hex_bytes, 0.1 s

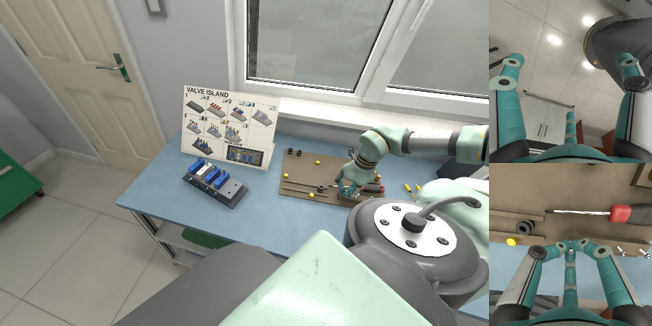R 369 572 409, 0 100 0, 81 0 -59, 0, tips 0 -7 146, 7 4 146, -7 3 146. L -437 295 -56, 0 100 0, 79 0 61, 142, tips 0 82 147, 71 -41 147, -71 -41 147. Base. Head -38 46. Camera 1392, 0 72 70, 100 0 0

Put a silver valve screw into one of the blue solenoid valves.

7A975B76A7FF7FC837FF2800800800800800800800800800800800800800800800000800800800800800800800800800800800800800800
